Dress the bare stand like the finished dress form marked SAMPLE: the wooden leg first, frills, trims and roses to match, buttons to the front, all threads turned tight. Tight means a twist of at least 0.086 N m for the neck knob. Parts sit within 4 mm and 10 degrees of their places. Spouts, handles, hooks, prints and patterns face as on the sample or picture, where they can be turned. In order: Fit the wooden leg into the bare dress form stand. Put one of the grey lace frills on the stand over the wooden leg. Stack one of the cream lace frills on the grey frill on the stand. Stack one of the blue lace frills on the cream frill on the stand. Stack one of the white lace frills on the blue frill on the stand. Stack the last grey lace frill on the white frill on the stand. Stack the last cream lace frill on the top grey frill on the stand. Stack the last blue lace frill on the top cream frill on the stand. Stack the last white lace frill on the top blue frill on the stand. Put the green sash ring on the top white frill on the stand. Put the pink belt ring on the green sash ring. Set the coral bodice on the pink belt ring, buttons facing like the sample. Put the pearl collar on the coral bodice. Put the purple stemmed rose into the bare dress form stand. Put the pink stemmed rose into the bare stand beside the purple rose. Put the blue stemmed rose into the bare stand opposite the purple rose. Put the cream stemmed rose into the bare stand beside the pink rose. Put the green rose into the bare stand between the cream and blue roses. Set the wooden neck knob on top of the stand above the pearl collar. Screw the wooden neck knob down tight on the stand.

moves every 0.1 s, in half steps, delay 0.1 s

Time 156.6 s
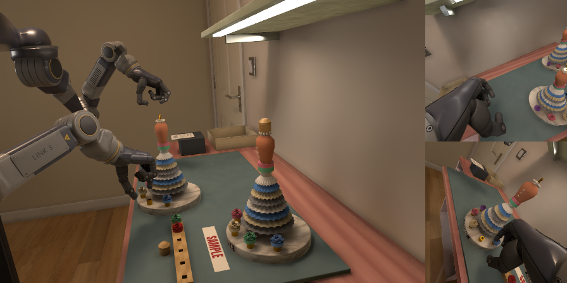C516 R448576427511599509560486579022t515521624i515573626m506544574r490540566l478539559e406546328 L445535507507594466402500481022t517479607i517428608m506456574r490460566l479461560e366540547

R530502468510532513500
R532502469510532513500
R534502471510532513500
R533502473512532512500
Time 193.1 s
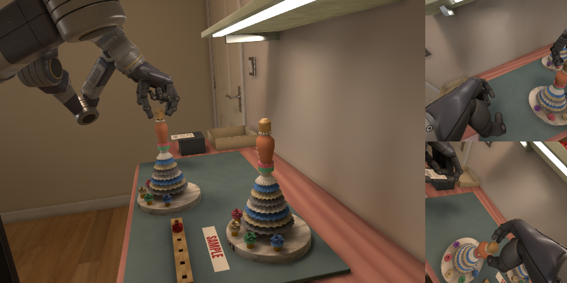C516 R460532453500600499578501562036t515521625i524572626m506572626r490540562l479539556e456477362 L445535507507594466402500481022t517479607i517428608m506456574r490460566l479461560e366540547

R498498500502414500500r500500502l500500502
R500498498502416502500r500500502l500500501
R500500498500414502500r500500502e505562491
R500500498500412500500l501500501e510546511
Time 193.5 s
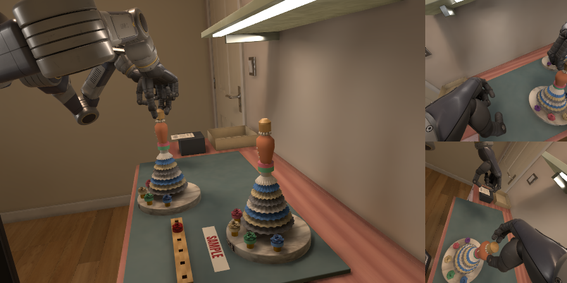C516 R460531453499600500524500597035t515522625i523572626m507572626r490540565l478540559e454489351 L445535507507594466402500480022t517479607i517428608m506456574r490460566l479461560e366540547

R500498500500406498500
R498500500500400498500
R496502499500394500500e525530579
R498500498502392500500
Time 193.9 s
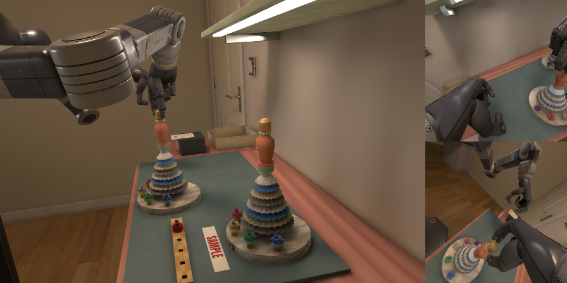C516 R460531454500600500453500588035t515522625i523572626m507572626r490540566l479540559e458499358 L445535507507594466402500480022t517479607i517428608m506456574r490460566l479461560e366540548

R500498500502392500500e518496600
R498500500500398498500t500506500i500495500m500495500
R498498498500436498500t500507500i500494500m500494500
R498498498500476498500t500507500i500494500m500494500
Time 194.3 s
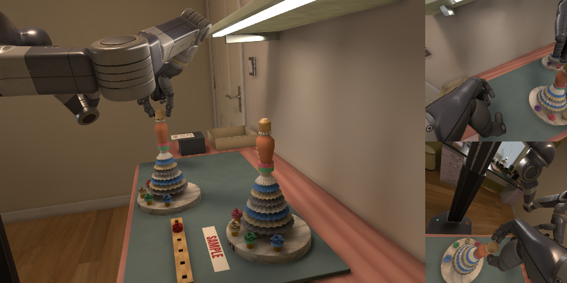C516 R460532454499600501405499531029t515525625i523569626m507569626r490540566l479540559e462500379 L446535508507594466402500481022t517479607i517428608m506456574r490460566l479461560e366540547

Rt500506499i500493499m500494499
Ri500494500m500494500
Rt500501500i500499500m500494500
Rt501506499i500497499m500498499
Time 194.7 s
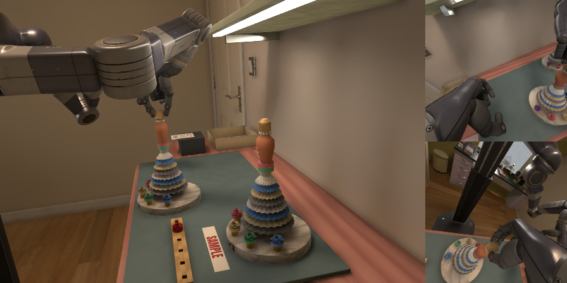C516 R460531454500600501403499526019t514529625i524564626m507563626r490540566l479540559e462500382 L445535507507594466402500481022t517479607i517428608m506456574r490460566l479461560e366540547

R499500496t502512497i499495498m499496497r500501498l500500498
R499500496500508500500t502515496i499494498m499495497r500500497
R499500496500546500500t502511497i499495498m500496498r500500497l501500497e497502452
R497498496500588500500r500500497
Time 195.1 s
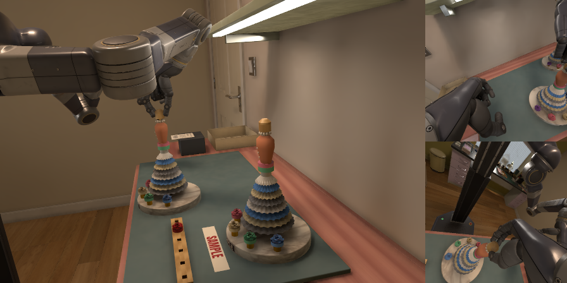C516 R460532454500600500406500533017t514531625i524564626m506562625r490540564l479540557e462500381 L446535508507594466402500480022t517479607i517428608m506456574r490460566l479461560e366540547

R497498494500606500500i499494498r500500497l501500498e486502401
R497498496500608500500t502511496i499493498m500496498r500500497l500500498
R495498497500608500500t502512496i498492498m500494498r500500497l500500498
R496498499502604500500t502513496l500500498e471444425
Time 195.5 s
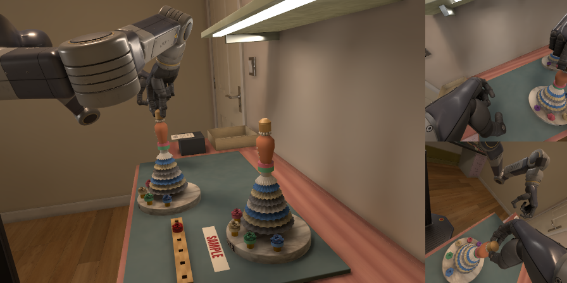C516 R460532454500600499457501590017t514532624i524564625m506563625r490540560l479540555e459500361 L445535507507594466402500481022t517479607i517428608m506456574r490460566l479461560e366540548

R496496499502596498500r500501498l500501498
R496498499502586498500r500501498l500501498e478418475
R496498499502582500500
R496498499500580500500e496446517
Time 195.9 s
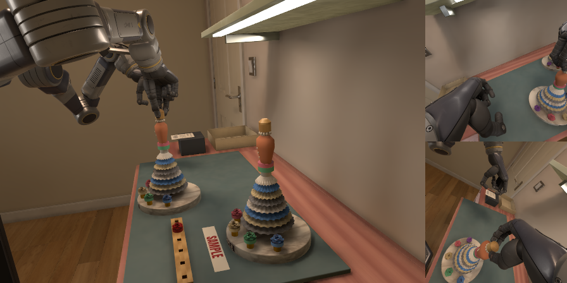C516 R460532453500600500526500597017t514531624i524563625m506562625r490541557l479541552e453485350 L445534507507594466402500480022t517479607i517428608m506456574r490460566l479461560e366540548

R496498501500580500500t503514496r499501499l500501499e514488538
R498498500500586500500
R498498500500594500500
R498498502500600500500r500502499
